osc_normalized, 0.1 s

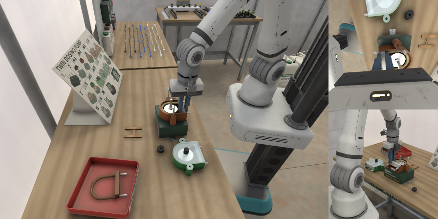R 391 234 112, 0 0 -100, 95 31 0, 11. Base. Camera 388 801 575, 10 -76 -64, -99 -16 3

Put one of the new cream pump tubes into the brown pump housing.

[0.002, 0.005, -0.014, 0.000, 0.000, 0.000, 1.00, 0.000, 0.000, 0.000]
